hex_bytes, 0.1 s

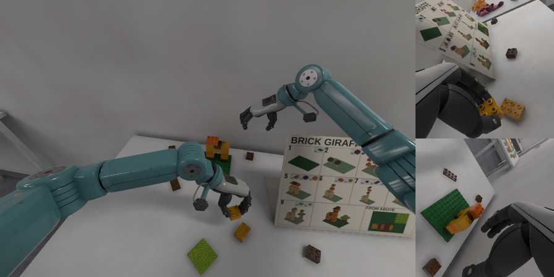R 176 365 470, 5 97 25, -98 1 18, 64, tips 15 7 124, 21 86 126, 4 86 126. L 79 477 216, 6 97 -24, -97 0 -26, 25, tips 15 -26 124, 20 -66 126, 4 -66 125. Base. Head 2 42. Camera 573, 0 67 74, 100 0 0

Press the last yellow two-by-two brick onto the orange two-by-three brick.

8008008008008008005428008008008008008008008008007357E277C837804721E35800800800800800800800800800800800800800800
